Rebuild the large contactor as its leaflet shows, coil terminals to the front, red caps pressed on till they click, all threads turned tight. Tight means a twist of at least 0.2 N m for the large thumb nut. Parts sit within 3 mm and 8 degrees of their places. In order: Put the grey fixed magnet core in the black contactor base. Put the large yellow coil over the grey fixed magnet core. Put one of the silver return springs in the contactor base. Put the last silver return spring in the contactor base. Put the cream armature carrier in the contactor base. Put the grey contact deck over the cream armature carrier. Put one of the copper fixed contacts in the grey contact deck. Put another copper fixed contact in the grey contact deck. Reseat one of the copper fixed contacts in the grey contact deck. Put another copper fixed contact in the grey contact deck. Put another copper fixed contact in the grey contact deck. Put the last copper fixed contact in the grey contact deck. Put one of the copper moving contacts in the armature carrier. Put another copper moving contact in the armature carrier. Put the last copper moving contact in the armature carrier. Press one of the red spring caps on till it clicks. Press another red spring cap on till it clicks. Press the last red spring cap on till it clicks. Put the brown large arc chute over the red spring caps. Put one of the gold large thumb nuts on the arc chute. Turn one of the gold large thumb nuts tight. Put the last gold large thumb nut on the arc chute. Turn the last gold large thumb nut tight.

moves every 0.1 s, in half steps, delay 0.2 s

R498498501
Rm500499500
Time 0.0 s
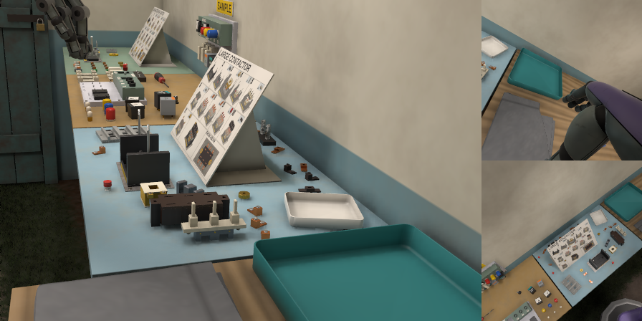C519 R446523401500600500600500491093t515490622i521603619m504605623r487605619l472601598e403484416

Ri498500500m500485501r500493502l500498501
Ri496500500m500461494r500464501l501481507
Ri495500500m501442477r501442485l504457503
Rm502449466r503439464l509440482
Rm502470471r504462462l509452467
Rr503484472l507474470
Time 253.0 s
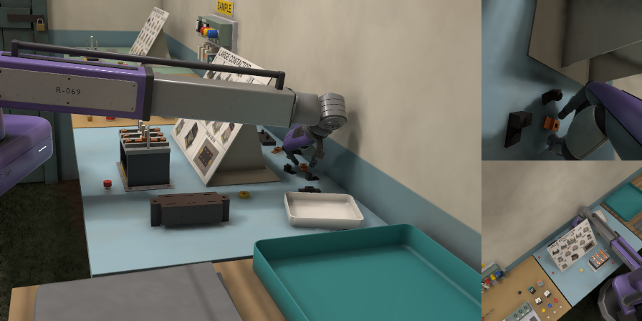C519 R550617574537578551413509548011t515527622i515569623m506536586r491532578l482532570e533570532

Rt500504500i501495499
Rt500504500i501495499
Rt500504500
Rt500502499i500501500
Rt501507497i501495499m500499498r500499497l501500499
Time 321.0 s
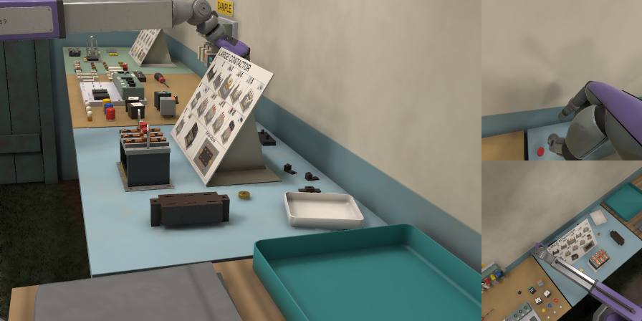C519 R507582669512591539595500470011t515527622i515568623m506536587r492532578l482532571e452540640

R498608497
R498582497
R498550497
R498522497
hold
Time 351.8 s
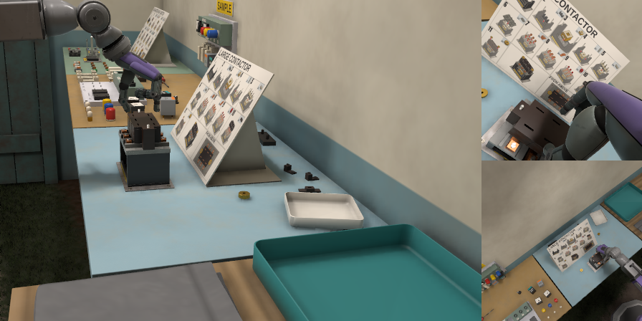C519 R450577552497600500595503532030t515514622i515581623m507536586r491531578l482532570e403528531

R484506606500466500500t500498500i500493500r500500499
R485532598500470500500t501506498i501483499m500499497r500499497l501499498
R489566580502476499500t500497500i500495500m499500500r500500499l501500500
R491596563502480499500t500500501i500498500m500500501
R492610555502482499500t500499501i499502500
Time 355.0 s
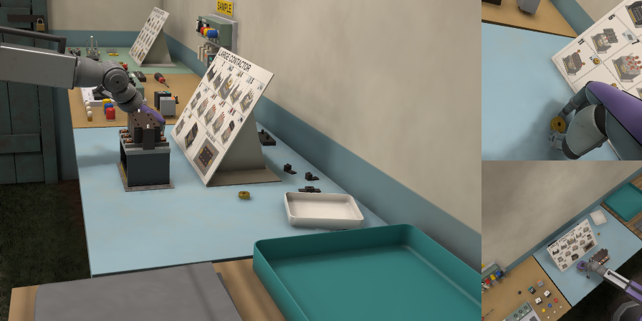C519 R445617594498600498573503568004t515533621i515569622m506536586r491531577l482532569e407561560

Ri502487498m500498496r500499496l502499496
Ri502486497m500498496r500499496l501499496
Rt501511496m500499496r500499496l501499496
Rm500499496r500499496l501499496
Rm500499496r500499496
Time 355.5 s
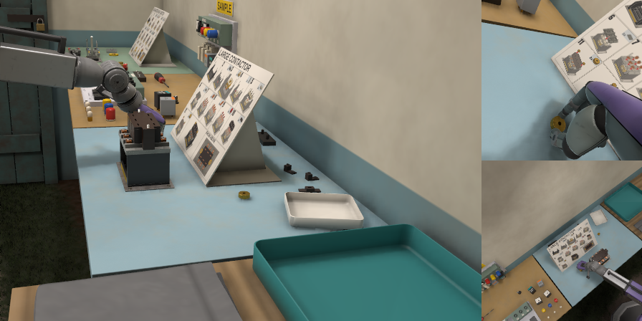C519 R445617594498600498573503568001t515534621i515568623m507533579r492529572l484530562e407561560

R499494498m500499496r500499496l500500498
R499480498m500499496r500499496l500501499
R498458497
R501432482m500500497r500500496l500501499
R505414464
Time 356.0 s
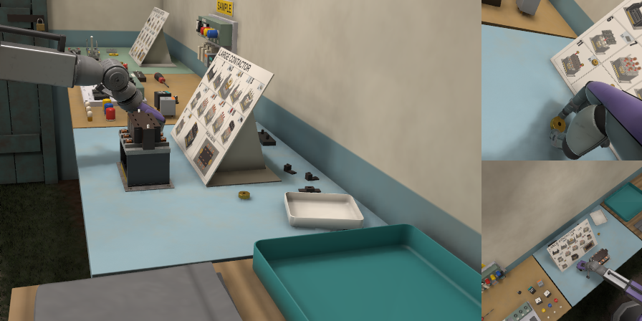C519 R445613594498600498573503568001t515534621i515568623m507532574r492528567l484530558e407558560

R508398445500498500500
R509392437500496500500m500501498r500501497
R509386437
R509390440500498500500
R510408434500498500500
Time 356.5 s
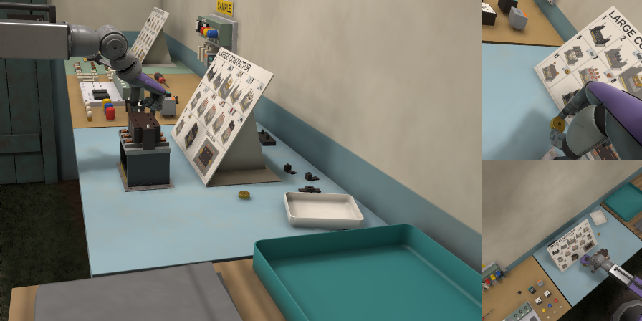C519 R447589582498600498572502569001t515534621i515568623m507533570r492529564l483531557e408538549

R511432426501496502500
R515466405500496500500
R518488387500496500500
R520498376500496500500
R520496373500494500500
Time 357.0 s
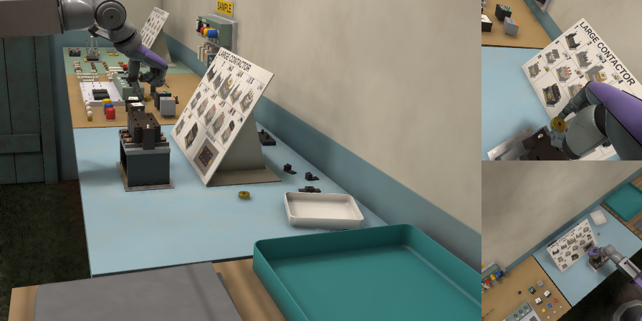C519 R450576562498600499570502571001t515534621i515568623m507533570r492529564l483531557e410527532

R517494382
R516496396498496501500
R511508426
R506522455
R501520479
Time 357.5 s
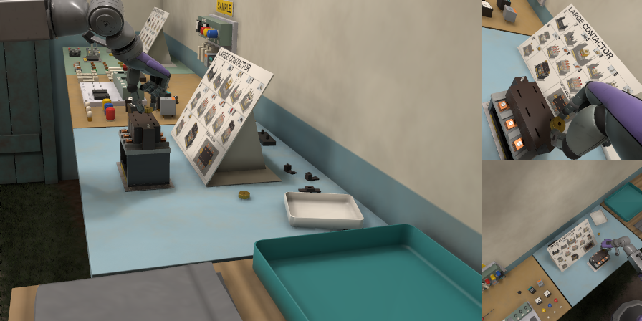C519 R455576535498600499567502574001t515534621i515568623m507533570r492529564l483531557e415527509

hold
hold
hold
R499500498
R499502498
R499506498503498500500
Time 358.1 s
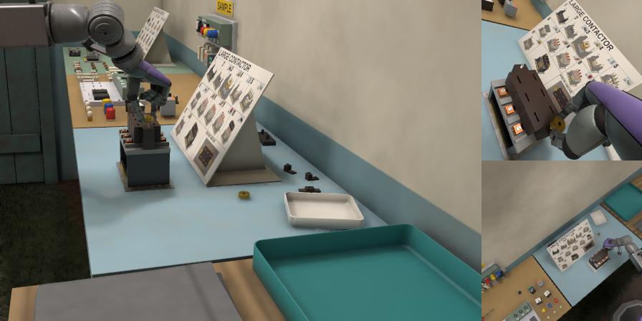C519 R455579533498600498567503574001t515534621i515568623m507533570r492529564l483531557e415529507

R499506498
R499508498
R499506498
R499504498
hold
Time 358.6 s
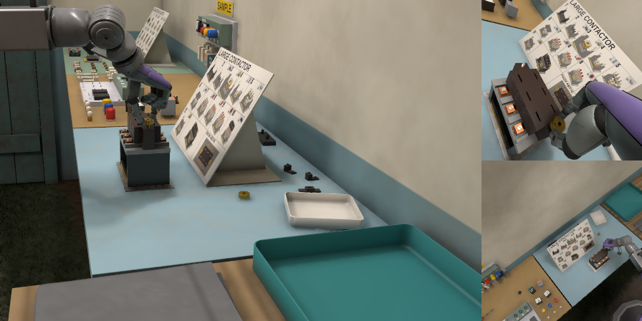C519 R455581533498600499567502574001t515534621i515568623m507533570r492529564l483531557e416531507

R498500497
R498498497
hold
R498498497500506500500
R496498498500530500500
R496498498500556500500
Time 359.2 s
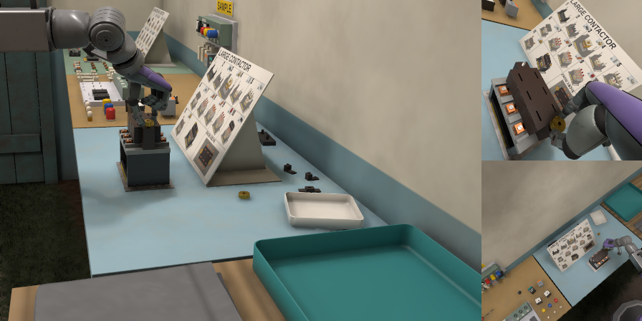C519 R455581533498600499568502574001t515534621i515568623m507533570r492529564l483531557e416532507

R496498498500572500500
R496498501500576500500
R496498501498576501500
R496498501498578501500
R496498501499576498500t502510497l501500500
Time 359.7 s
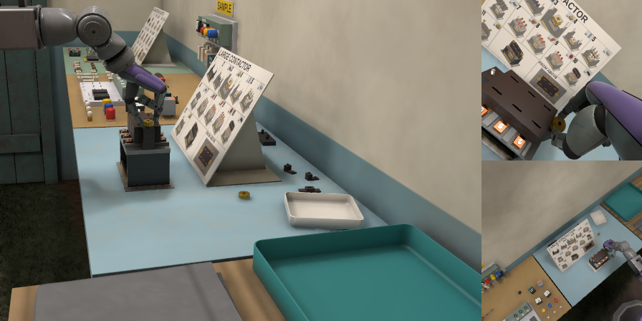C519 R455581533497600501596503526001t515535621i515569623m507533570r492529564l483531557e406531516

R496500501499572498500t501508498i501489498
R497500500499548498500t500503499i500496499r500500499l500500501
Rt500499500i500501500r500500501l500500501
Rr500500501
R498498497t500499500i500501500r500500499
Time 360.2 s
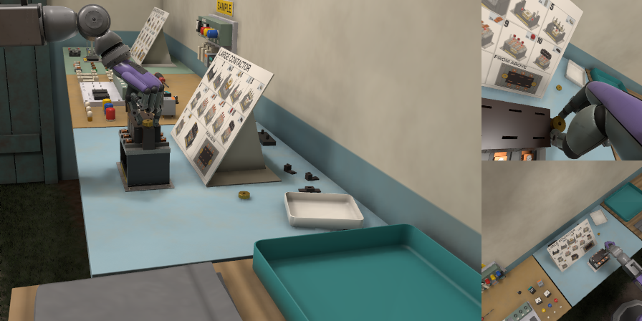C519 R455581534499600502598502480003t514534621i515570623m507533570r493529564l483531557e404532527

Rt500499500r500500499
Rt500497500i500502500
Rt500491500i500508500m500500504r500500503l500500503
Rt500487500i500510500m500501505r499501507l500500505
Ri500507500m500502511r499501505l500499507
Rt501493500i500502500m499502511l500501508
Ri500499500m499502510r500501503
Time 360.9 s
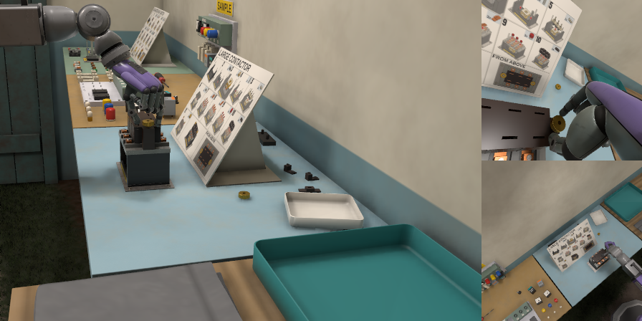C519 R455581534499600502598502480018t514523621i515579623m507533574r492529569l483531561e404532527

R498498497501500502500i500498500m500501503r500501503l500501504
R492498496499500506500i500497500m500501503r500501503
R488498494500500510500m500501502r499501503l500501502
R480498488499500508500l500501502
R475498484r500500502l500501502
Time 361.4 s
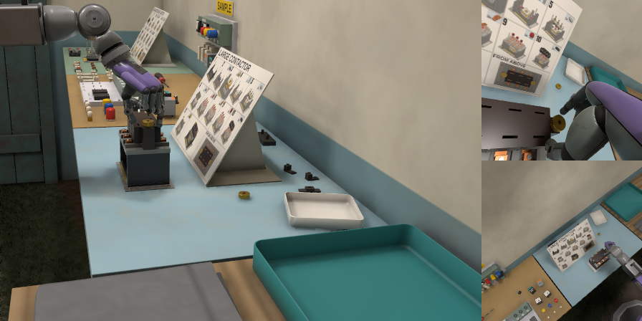C519 R454581534496600502598504480023t515518621i515578623m506535585r492531575l482531567e404531527

R469498486r500500502l500501502
R468498495i500497500
R469498506
R474498515i501493501l501500501
R484498525i502492501
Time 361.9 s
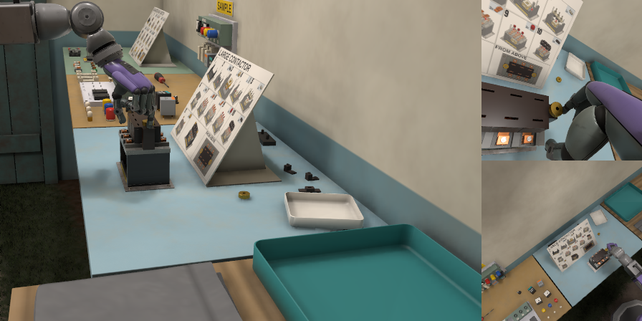C519 R448581531494600501598507479026t515518621i514582622m506536586r491531578l481532570e399531525

R495498532i502492501
R507500535i502495500
R518500529
R524498514i500503500
R527498502i500506500
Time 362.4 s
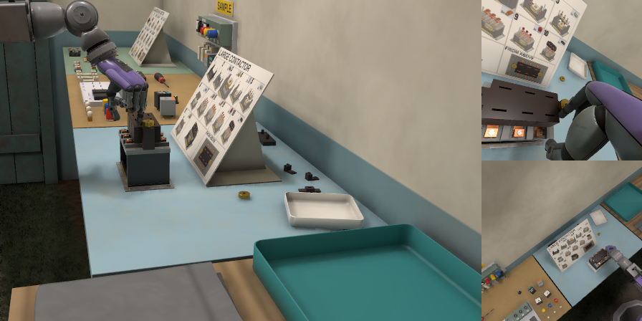C519 R446581537493600501598507479021t515518621i515572623m506536586r491531579l482532570e399531531

R527498489i500508500
R522498480i499509500
R514498469i498510500
R505498464i497509500
R491498466i497504499
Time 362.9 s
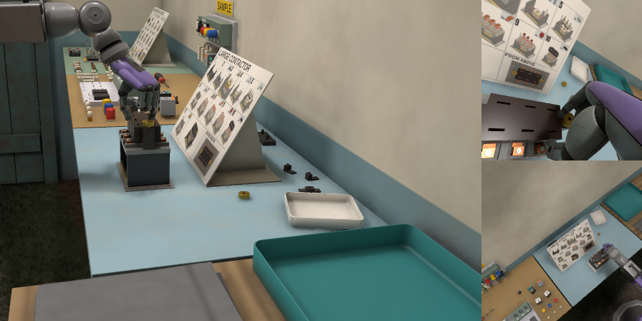C519 R452581538493600501598507480022t515518621i517575623m506536586r491531579l482532570e404530529

R480498475i498500500
R473500485i500497500
R471500495i501495500
R472498507
R474498515i501493500
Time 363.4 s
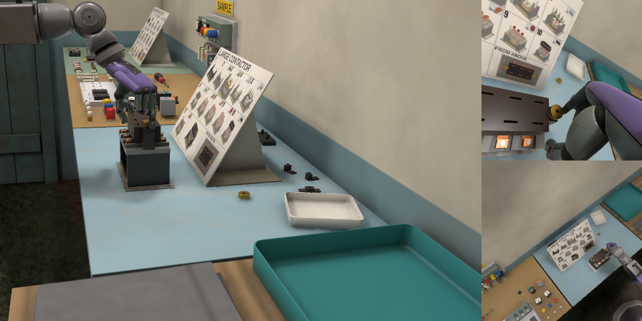C519 R450581531493600501598507480026t515518621i514582623m506536586r491531579l482532570e401531525

R483498524i502492501
R493498533i503491501
R508498537
R519498531
R525498513i500502500
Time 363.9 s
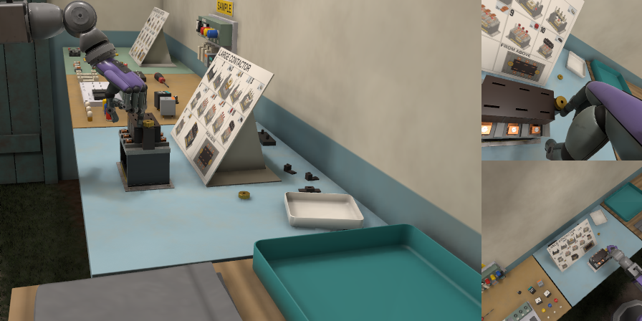C519 R445581536494600501597507479021t515518621i515573623m506536586r491531579l482532570e398531530

R526498500i500505500
R524500489i499505500
R522500480i498508499
R515498471i498510499
R505498464i497511499
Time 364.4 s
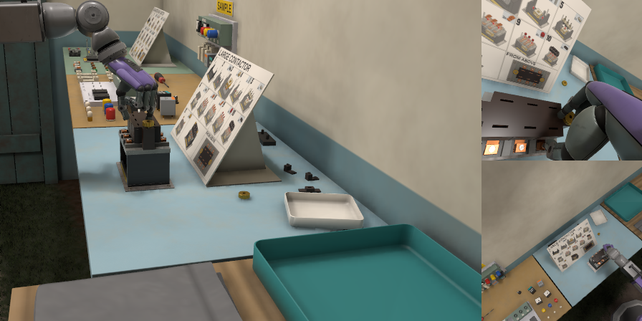C519 R451581539493600501598507480020t515518621i517570623m506536586r491531579l482532570e404531531

R490498462500502500500i497507500
R481498472i498501500
R473498485i500497500
R471498495i501495500
R472498507
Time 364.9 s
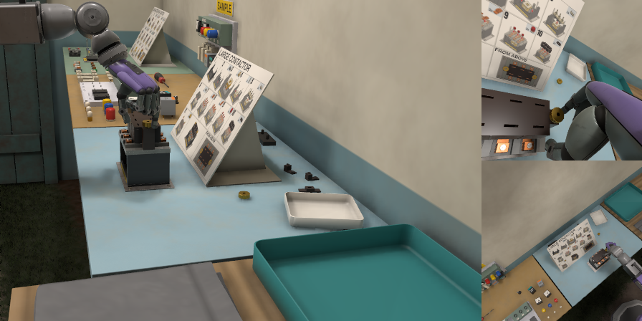C519 R451581532493600502598507479026t515518621i514582623m506536586r491531579l482532570e401531525

R475498514i501494501
R484498525i502492501
R492500532i503491501
R505500536i503493500
R519500534
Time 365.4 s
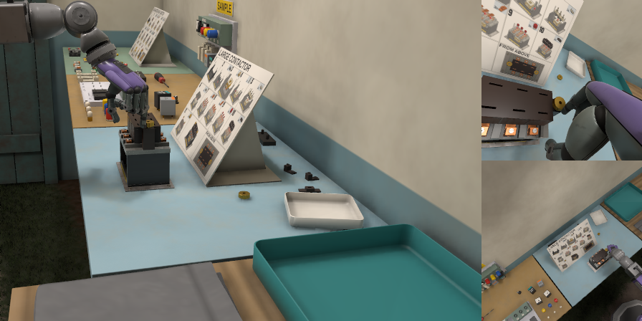C519 R445581532493600501597507478025t515518621i513580623m506536586r491531579l482532570e397531527

R527500515i500502500
R527498502i499505500
R524498489i499506500
R521498478i498508500
R515498471i498509500
